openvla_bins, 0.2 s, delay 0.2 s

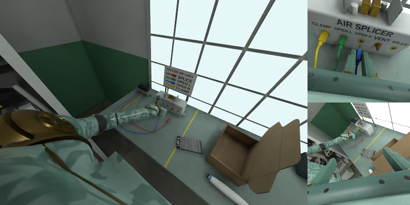R 459 80 160, -50 -13 86, 86 1 50, 110. L 82 47 792, 48 -2 88, 80 41 -43, 14. Base. Head 37 43. Camera 637, 0 -73 -69

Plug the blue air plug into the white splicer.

128 128 128 128 128 128 255 132 126 132 128 128 128 1 128 128 128 128 128
